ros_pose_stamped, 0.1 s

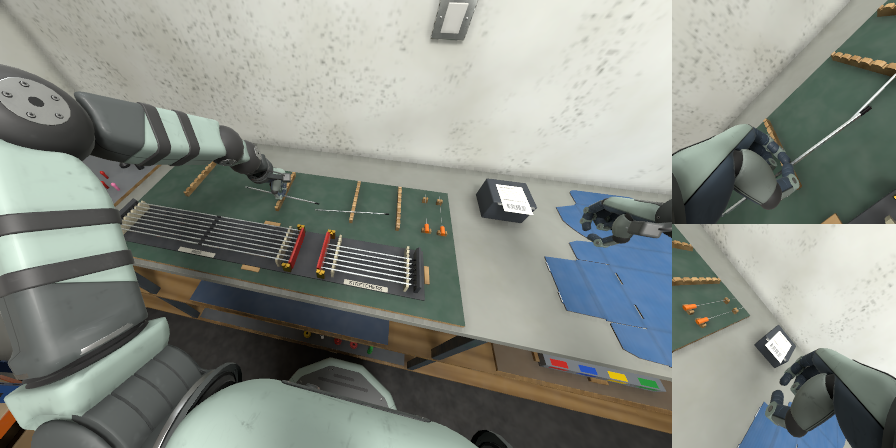R 470 -404 205, 0 0 -100, 100 -1 0, 3, tips 15 28 91, 15 50 91, 5 36 62, -8 34 55. L 560 269 82, -12 -11 -99, -99 -8 13, 0, tips 14 -33 91, 16 -45 92, 6 -37 60, -8 -34 53. Base. Head 12 52. Camera 127 15 556, 60 13 -79, 21 -98 0
right_pose: {position: {x: 0.4696, y: -0.4035, z: 0.2049}, orientation: {x: -0.710, y: -0.704, z: -0.003, w: 0.000}}
right_gripper: {position: 0.0026}
right_thumb: {thumb_x: 0.0150, thumb_y: 0.0279, thumb_z: 0.0908}
right_index: {index_x: 0.0155, index_y: 0.0503, index_z: 0.0914}
right_middle: {middle_x: 0.0050, middle_y: 0.0360, middle_z: 0.0618}
right_ring: {ring_x: -0.0083, ring_y: 0.0340, ring_z: 0.0550}
left_pose: {position: {x: 0.5597, y: 0.2690, z: 0.0823}, orientation: {x: 0.734, y: -0.674, z: -0.009, w: 0.081}}
left_gripper: {position: 0.0000}
left_thumb: {thumb_x: 0.0141, thumb_y: -0.0333, thumb_z: 0.0905}
left_index: {index_x: 0.0156, index_y: -0.0448, index_z: 0.0922}
left_middle: {middle_x: 0.0057, middle_y: -0.0366, middle_z: 0.0600}
left_ring: {ring_x: -0.0083, ring_y: -0.0340, ring_z: 0.0533}
base: {forward: 0.0000, left: 0.0000, turn_left: 0.000}
head: {pan: 0.210, tilt: 0.905}

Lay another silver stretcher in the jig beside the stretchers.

right_pose: {position: {x: 0.4696, y: -0.4036, z: 0.2048}, orientation: {x: -0.710, y: -0.704, z: -0.003, w: 0.000}}
right_gripper: {position: 0.0023}
right_thumb: {thumb_x: 0.0151, thumb_y: 0.0280, thumb_z: 0.0908}
right_index: {index_x: 0.0154, index_y: 0.0499, index_z: 0.0914}
right_middle: {middle_x: 0.0049, middle_y: 0.0361, middle_z: 0.0620}
right_ring: {ring_x: -0.0083, ring_y: 0.0340, ring_z: 0.0546}
left_pose: {position: {x: 0.5430, y: 0.2260, z: 0.0811}, orientation: {x: 0.737, y: -0.671, z: -0.008, w: 0.082}}
left_thumb: {thumb_x: 0.0142, thumb_y: -0.0353, thumb_z: 0.0897}
left_index: {index_x: 0.0160, index_y: -0.0430, index_z: 0.0916}
left_middle: {middle_x: 0.0056, middle_y: -0.0365, middle_z: 0.0604}
left_ring: {ring_x: -0.0083, ring_y: -0.0340, ring_z: 0.0537}
